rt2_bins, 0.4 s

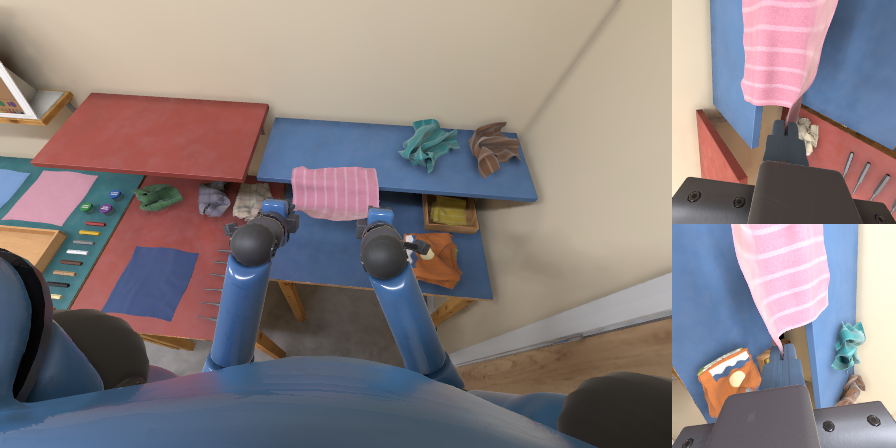R 475 -47 1175, 77 2 -64, 64 1 77, 2. L 474 166 1175, 77 -2 -64, -64 2 -77, 2. Base. Camera 97 7 1754, 51 6 -86, 11 -99 0

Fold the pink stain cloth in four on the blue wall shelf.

0 108 128 111 127 137 128 254 109 128 111 128 137 128 255 128 128 128
